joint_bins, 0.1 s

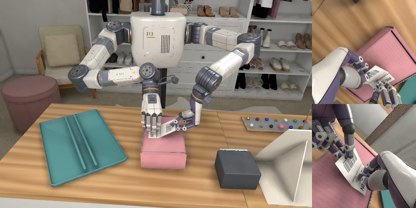R joints 63 26 -70 107 29 -88 68, 579 -45 87, 10 1 -99, 99 3 10, 0, tips 12 46 123, 20 50 125, 5 51 125, -13 51 122, -28 53 109. L joints 94 27 -103 78 112 -68 126, 594 26 110, -14 -83 -55, -9 -54 84, 0, tips 15 -40 124, 23 -52 124, 7 -51 125, -10 -43 56, -22 -42 51. Torso joints 655. Base. Camera 1300 -114 629, -86 8 -51, 8 100 2

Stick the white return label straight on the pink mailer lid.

128 128 128 128 128 128 128 0 128 128 128 128 128 128 128 128 128 128 128 128 128 128 128 128 129 128 129 128 128 128 0 128 128 128 128 128 128 128 128 128 128 128 128 128 128 128 128 128 128 128
